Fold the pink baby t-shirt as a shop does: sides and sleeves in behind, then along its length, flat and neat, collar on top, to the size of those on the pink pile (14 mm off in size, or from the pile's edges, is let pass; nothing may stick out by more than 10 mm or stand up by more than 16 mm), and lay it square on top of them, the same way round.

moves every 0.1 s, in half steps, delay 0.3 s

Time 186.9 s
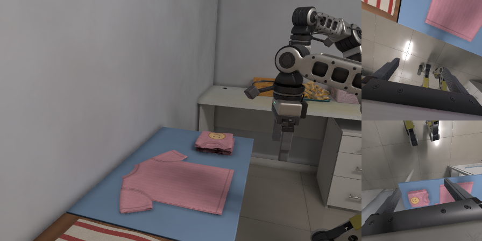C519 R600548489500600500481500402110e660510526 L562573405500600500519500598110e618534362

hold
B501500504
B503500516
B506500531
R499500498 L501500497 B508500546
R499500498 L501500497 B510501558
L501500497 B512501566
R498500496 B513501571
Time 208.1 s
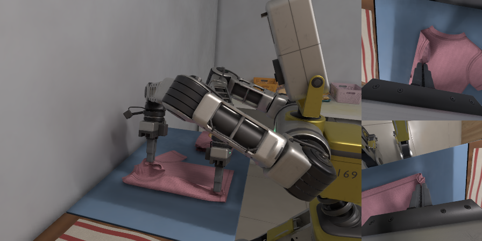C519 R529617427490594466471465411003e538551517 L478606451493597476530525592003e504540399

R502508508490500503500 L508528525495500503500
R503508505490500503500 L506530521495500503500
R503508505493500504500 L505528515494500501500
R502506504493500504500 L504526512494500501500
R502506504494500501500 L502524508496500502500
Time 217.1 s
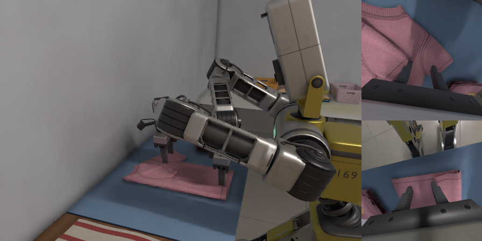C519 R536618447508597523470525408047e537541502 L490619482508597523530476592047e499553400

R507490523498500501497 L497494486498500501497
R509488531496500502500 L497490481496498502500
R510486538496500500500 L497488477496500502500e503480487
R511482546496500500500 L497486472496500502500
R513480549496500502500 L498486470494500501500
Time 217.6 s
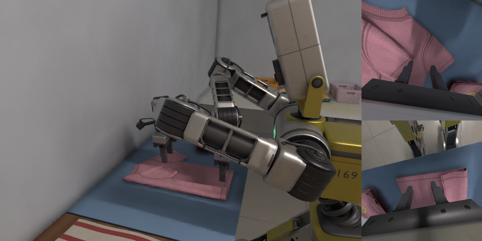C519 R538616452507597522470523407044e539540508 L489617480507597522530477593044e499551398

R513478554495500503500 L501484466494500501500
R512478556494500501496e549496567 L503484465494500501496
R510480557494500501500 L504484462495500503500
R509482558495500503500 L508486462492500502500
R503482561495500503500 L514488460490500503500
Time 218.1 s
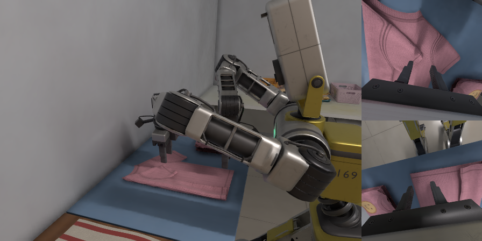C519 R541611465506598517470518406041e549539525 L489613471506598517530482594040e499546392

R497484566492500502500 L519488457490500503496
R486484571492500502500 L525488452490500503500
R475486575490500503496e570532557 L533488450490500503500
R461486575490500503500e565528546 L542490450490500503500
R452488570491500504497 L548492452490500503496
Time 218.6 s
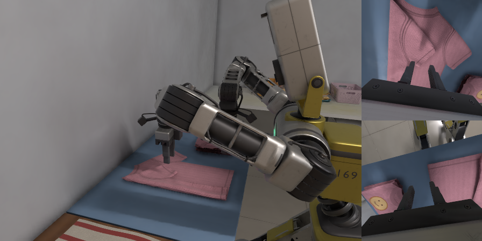C519 R541606482503599510470510405040e566544543 L493609460503599510531490595036e501541384

R447492560493500504500 L550494457490500503500
R443496546492500502500 L553496467490500503500e518472491
R437498531 L557498481e516474501
R431502523 L563502491496500500497e512480507
R427508518501500502500 L568506502e511484517
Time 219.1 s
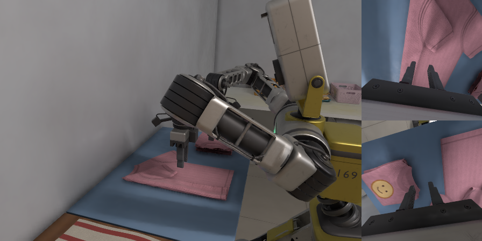C519 R529604499501600501470501405034e577551551 L506607448500600501531499595032e505534378

R424512517501500502497 L570508510e511486528
R429514515 L569510517e512486534
R435514512 L563510524502500499497e511488541
R446516509 L555512526e511492546
R457516503 L547512528e511494546
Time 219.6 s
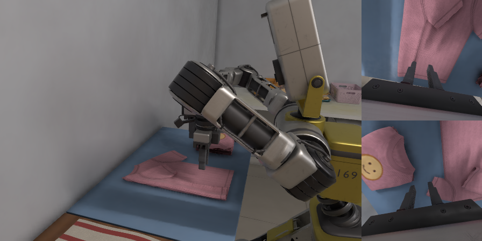C519 R510606504501600500470501405031e567552547 L523609449499600499531501595029e508529383

R469518500 L538514528e511500544
R476520496 L533516531e509504545
R481524494 L528520531e509506545
R483526493498500501497 L525520532500500500497e509506545
R485526492 L521520530e509508540
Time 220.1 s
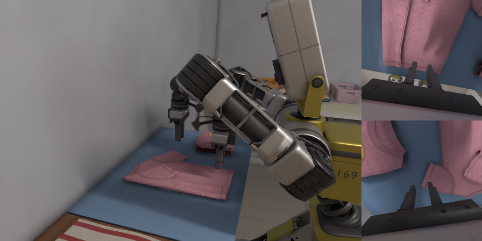C519 R499611505501600500470501405031e560554543 L535613456500600500530500595026e511528395

R487526491 L519520529e510510538
R491524491 L516520528e508510534
R494522492 L512518525e506510530
R496518493 L508514521e505508524
R496514493 L506512517e504508518
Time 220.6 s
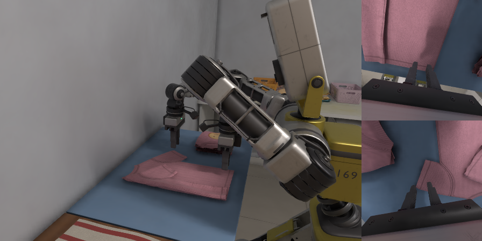C519 R495617503500600500470500405028e556557542 L541618464500600500530501595023e514530406

R497510495 L504508512e502506513
R498506496 L502504508e502504508
L502502504e502500504
hold
hold
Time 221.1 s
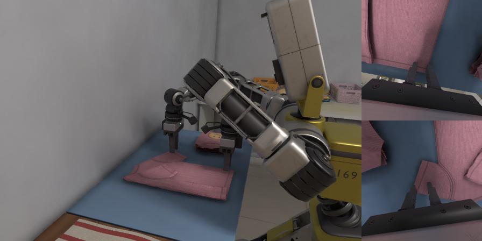C519 R495621502500600500470500405028e555558541 L543621468500600500530500595023e515532411

hold
R500504500 L498504501
R500510500 L500510500
R501514502 L500516500
R501514502 L500518500
R500514500 L500516500
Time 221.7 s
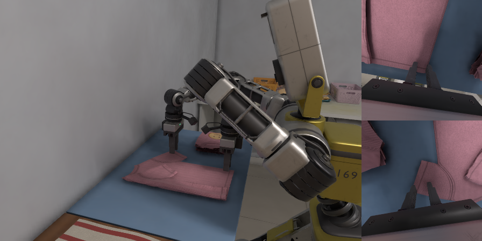C519 R495622502500600500470500405028e555559541 L543622468500600500530500595023e515533412

R500514500 L500512500
R500512500 L500512500
R500512500 L500510500
R500510500 L500508500
hold
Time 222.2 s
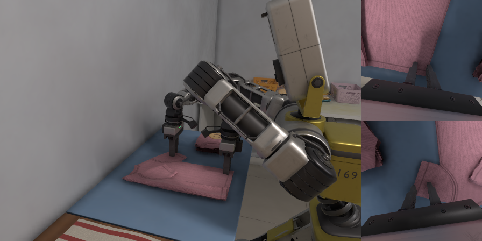C519 R495624502500600500470500405028e555560541 L543624468499600500530500595023e515534413

R500508500 L500506500
R500506500
hold
R500506500500500500500
L500504500
hold
R499506498500500500493 L500506500499502498494
R498506496 L499506498
R498506496499500498495 L498506496502500499496
R499506494 L497506495
R499508494500500500495 L497504495500500500496
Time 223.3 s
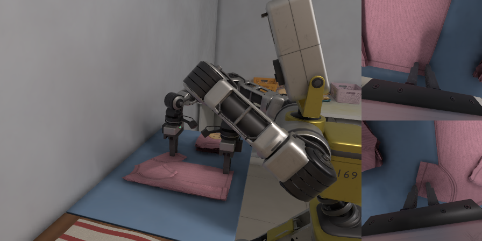C519 R495624502500600500470500405021e554560541 L543624468500600499531501595018e514534413

R499508494 L499506494
R497506495500500500496 L499506494500500500497
R498506492
R499508494499500498497 L497506495499500498497
R499508494 L498504492
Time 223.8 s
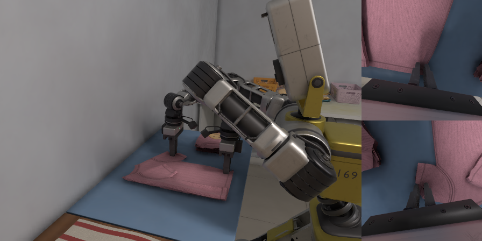C519 R494624500500600501470501405008e553560540 L543624467500600500531500595006e514533411

R497508495 L498506492
R499508494 L497506495498500501500
L497506495
R500506496
hold
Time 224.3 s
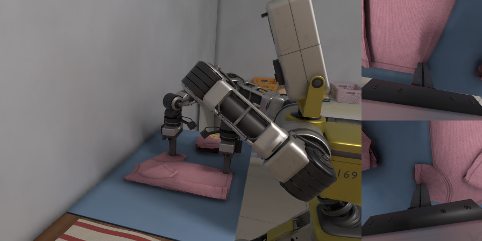C519 R494624499500600501470501405001e552560539 L542624466500600500531500595002e513534410

R499508498
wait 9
R500506500498500501500
R499502498498502501500 L498506496500500500500
R499498498500502500500 L498504496
R499492498502500499500 L498502496502500499500
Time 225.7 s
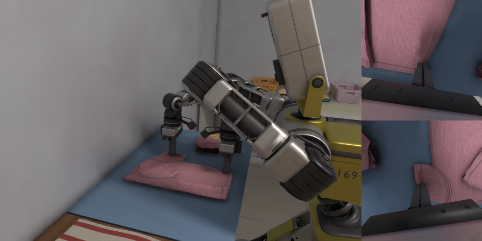C519 R494624499500600500470501405001e552560539 L542624466500600500531500595002e513533410

R499484498 L498500496504500498500
R500478496504500500500 L498498496504500498500
R499476494506500499500 L499494498504500498500
R497474490505500497500 L501492497506500499500
R496472487505500497500 L498492496508500498500
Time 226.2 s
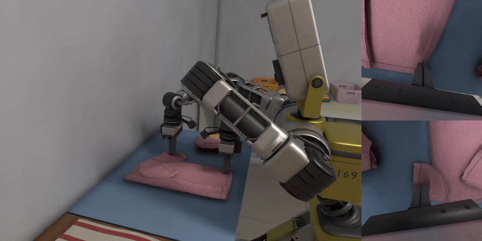C519 R494622499500600501469501405000e552558538 L542624466501600502531497595002e513533408

R494470483505500497500 L498490496508500498500
R492470479506500499500 L498490496509500496500
R492470475506500499500 L499490494510500497500
R491472469508500498500 L498492492510500497500
R489472465507500496500 L498492492510500497500
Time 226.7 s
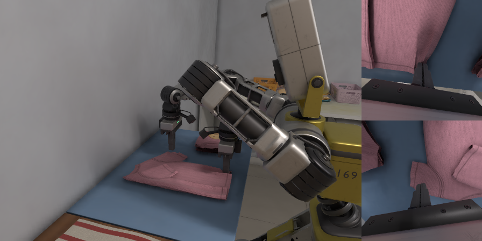C519 R492614495502600506469507405000e549554534 L542622465503600509531491595002e511532403

R487476460507500496500 L497494490509500496500
R488480457508500498500 L496494488509500496500
R486486453508500498500 L495494489510500497500
R485490452508500498500 L495496489512500496500
R485496452507500496500 L496498487512500496500
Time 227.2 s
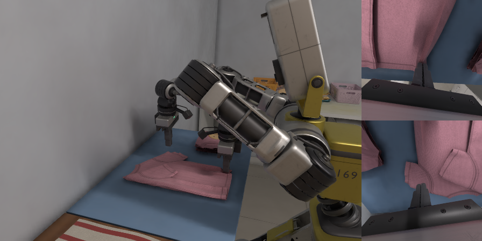C519 R490607486505599513470514406000e542550523 L541620463506598517530482594002e509531396

R485500452508500498500 L496498487510500497500
R486506453508500498500e478498442 L496498488510500497500
R485510456508500498500 L497500490510500497500
R486514458508500498500 L497502490511500495500e496500473
R489518463508500498500 L496504491509500496500e497500475
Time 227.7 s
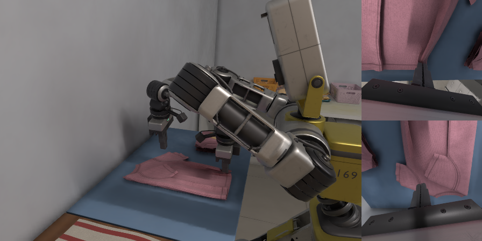C519 R486606473507598521470522407000e535549509 L540619459509596527530472591002e506532387

R490522467507500496500 L496504493510500497500e496504478
R491524473505500497500 L499504494510500497500
R491522478506500499500 L499504494510500497500
R493524481506500499500 L499504494507500496500
R497524484506500499500 L498504496505500497500
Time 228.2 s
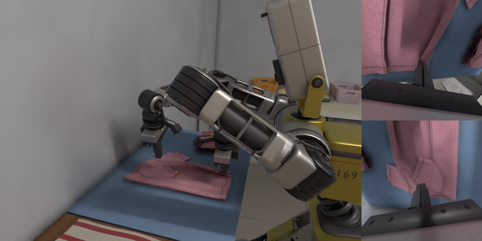C519 R482610463510596527470529409000e531552495 L539619457512593536529462588002e505533380

R496522488504500498500 L499504498506500499500
R496520493504500498500 L499504498506498499500
R498518496504498498500 L499504498505500497500
R499516498504498500500 L500504500505500497500
R499512498 L500502500
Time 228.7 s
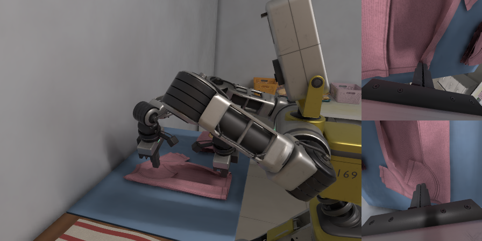C519 R481616459511594532471534411000e529557488 L539620456514590542528456585002e504534377

R499508498
R500506500 L500500500502500499500
R500504500502500499500
hold
hold
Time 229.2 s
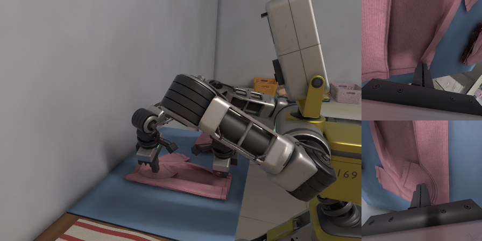C519 R481619458511593534472536411000e528558487 L539621456515588545527453584002e504535376

hold
R502496504498500501500
R504492507496500502507
R505488515496502502500
R507486523494500501507
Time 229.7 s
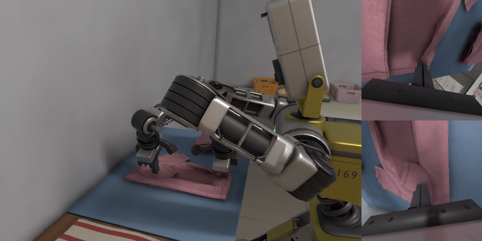C519 R481620458511593535472537411000e528558487 L539621456515588545527452584002e504536375

R511482530492500502500
R511478537490500503507
R513480540490500503500
R515482544488500504507
R516488550487502504500
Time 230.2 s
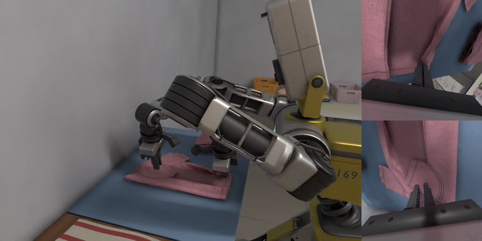C519 R483616464509595530471531410018e531554498 L539621456515588545527452584002e504536375

R518494556487502504504
R521500561486500503500
R523504565484500503505
R524508566484500503500e548504579
R524512562485500505504
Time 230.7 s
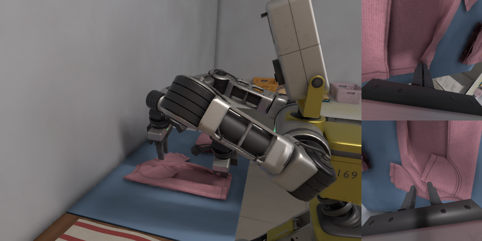C519 R487613477506598519469520407029e538552518 L539621456515588545527452584002e503536375

R519512548485500505500
R512514534487500504500
R508514521492500502500
R506516513496500500500
R504516507496500500500
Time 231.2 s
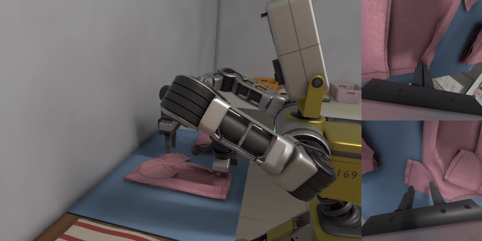C519 R493615492501600504469504405038e550555535 L539621456515588545527452584002e503536375

R503514505
R502510504
R501506502
hold
R500502500
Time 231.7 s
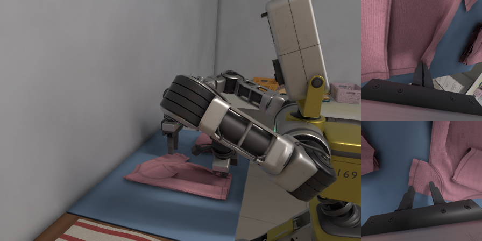C519 R494619495500600500469500405038e552557538 L539621456515588545527452584002e504536375

hold
hold
hold
hold
R500504500
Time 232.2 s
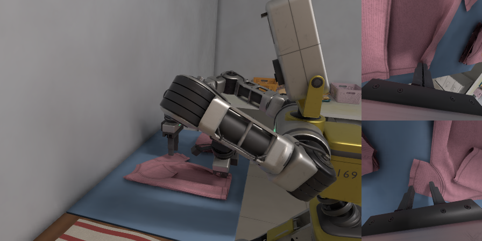C519 R494620495500600500469500405038e552557538 L539621456515588545527452584002e504536375

R499512498
R499518498498500501500
R499520498
R502522499
R501522497
R499518498
R501518497500500500497
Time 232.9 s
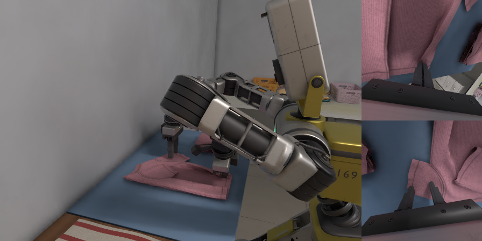C519 R494623495500600499469499405038e552560538 L539621456515588545527452584002e504536375

R502516499500500500509 L498502501
R502512499
R502510499
R502508499
hold
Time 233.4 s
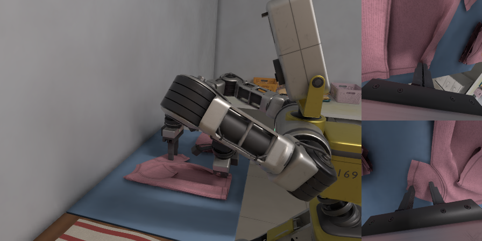C519 R494624495499600500469500405037e551560538 L539621456515588545527452584002e503536375

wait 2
R500508500499500498496
R501508497
R501508497499498498495
R500508496
R500508496500500500497
R500508496
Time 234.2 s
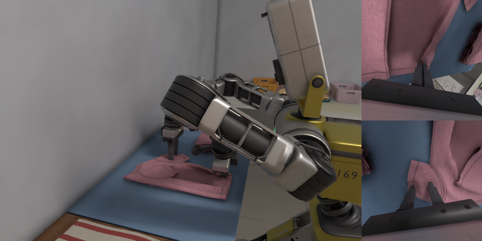C519 R494624495500600500469500405031e551560538 L539621456515588545527452584002e503536375

R500508496500500500496
hold
R500508496497500499497
hold
R500508496499500498496
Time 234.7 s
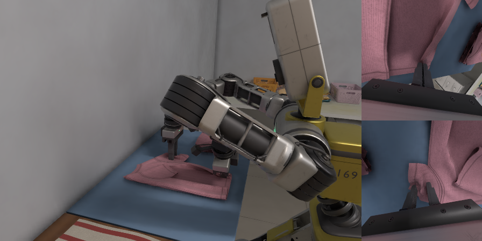C519 R494624494499600500469500405024e551560538 L539621456515588545527452584002e503536375

hold
R500508496500500500497
R500508496
R498508496500500500496
R499508494
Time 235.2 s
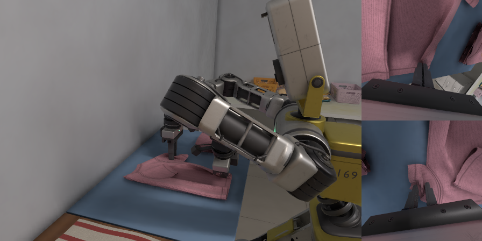C519 R494624493500600500469500405015e550560537 L539621456515588545527452584002e503536375

R500510496499500498497
R500510496
R498508496498498501497
hold
R500508496500500500500
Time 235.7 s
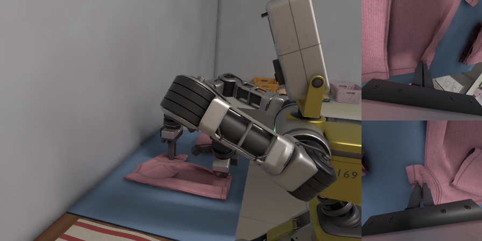C519 R493624492500600500468500405009e550560537 L539621456515588545527452584002e503536375

R499508494
hold
hold
hold
hold
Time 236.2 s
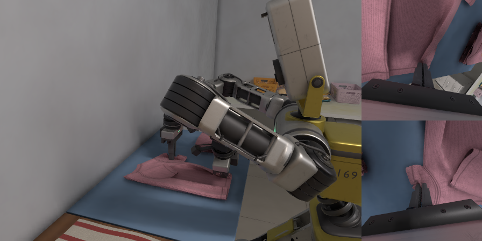C519 R493624491499600500469500405004e549560536 L539621456515588545527452584002e503536375

hold
hold
R499510498
hold
hold
R499508498
hold
hold
hold
hold
R499510498
hold
hold
R501508497
hold
hold
hold
R499510498
hold
hold
hold
hold
R499508498
hold
hold
hold
hold
R500510500
hold
hold
hold
R500508500
hold
hold
hold
hold
hold
R500510500
hold
hold
R500508500
hold
hold
hold
hold
R500510500
hold
hold
R500508500
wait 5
R500508500499500498500
R499506498
R499502498501500497500
R499498498
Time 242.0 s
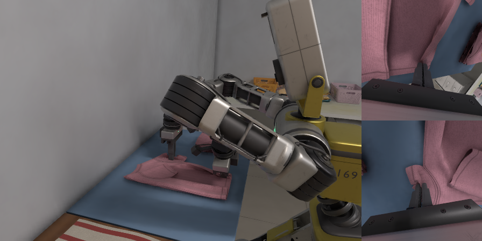C519 R493624491500600500469500405004e549560536 L539621456515588545527452584002e503536375

R499492498504500498500
R499486498504500500500
R498484496504500500500 L500498500
R499482494504498500500
R498480492505498497500
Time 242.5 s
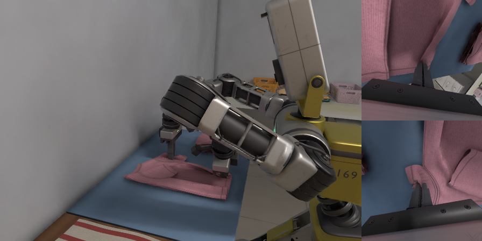C519 R493623491501600502469502405004e548559535 L539621456515588545527452584002e503536375

R496478491505500497500 L499500498
R494478487505500497500 L499498498
R494478483508500498500
R492480479508500498500
R491482478508500498500 L499498498
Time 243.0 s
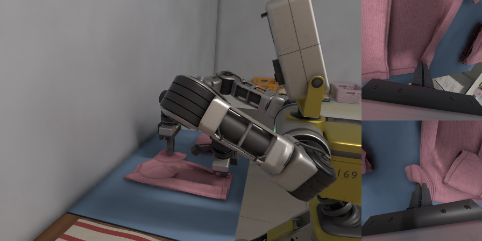C519 R492617489503600507470507405004e546556531 L539621456515588545527452584002e504536375

R490484476508500498500 L498498496
R489486474507500496500 L500498496
R489488472507500496500 L500498496
R488492470508500498500 L497498495
R488494470508500498500 L496498493
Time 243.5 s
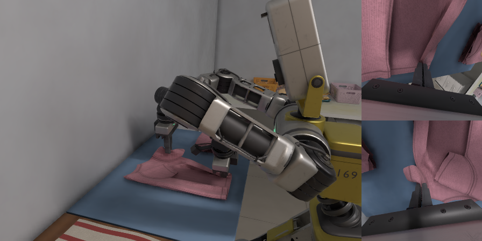C519 R490613483505599514470515406004e541553523 L539620455515588545527452584002e504535374

R488498470508500498500 L497498490
R489502470508500498500 L497498490
R490506471508500498500 L497498490
R490508476508500498500 L498498492
R491510478508500498500 L499500494
